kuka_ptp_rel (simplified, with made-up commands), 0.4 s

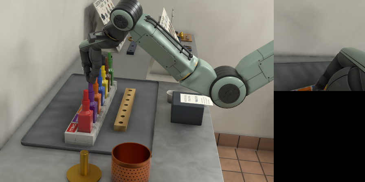R joints -3 44 85 -29 -98 36, 787 -55 190, 5 -4 -100, 70 -71 6, 0, tips 19 49 148, 23 62 150, 8 53 86, -13 49 76. Torso joints 680. Base. Camera 567 943 594, 7 -91 -40, -99 -10 6

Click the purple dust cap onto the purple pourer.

PTP_REL {A1 0.06, A2 -0.41, A3 -0.26, A4 0.26, A5 0.56, A6 0.45}
GRIP(0.5)
SET_thumb({thumb_x -1.3, thumb_y -7.8, thumb_z 3.3})
SET_index({index_x -1.5, index_y 8.4, index_z 3.5})
SET_middle({middle_x -0.4, middle_y 0.1, middle_z -4.7})
SET_ring({ring_x 0.0, ring_y 0.6, ring_z -3.8})
